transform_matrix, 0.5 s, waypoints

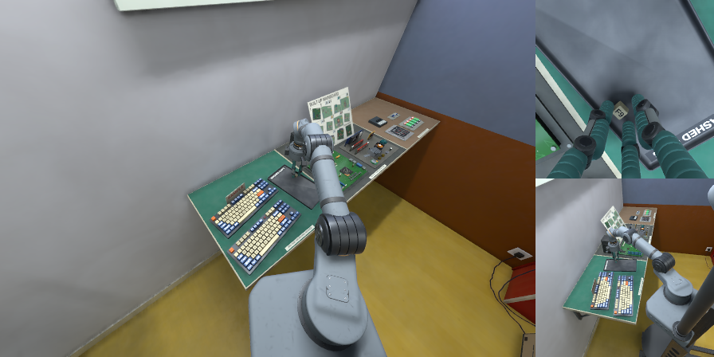R 714 -93 31, 0 -1 -100, -71 70 -1, 28. Base. Camera 18 158 791, 66 -9 -74, -13 -99 0
matrix: -0.703 -0.712 0.002 0.714 -0.712 0.703 -0.008 -0.093 0.005 -0.007 -1.000 0.031; gripper: 0.028
base: 0.000 0.000 0.000

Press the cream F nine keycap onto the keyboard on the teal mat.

matrix: -0.703 -0.711 0.003 0.714 -0.711 0.703 -0.008 -0.093 0.004 -0.008 -1.000 0.025
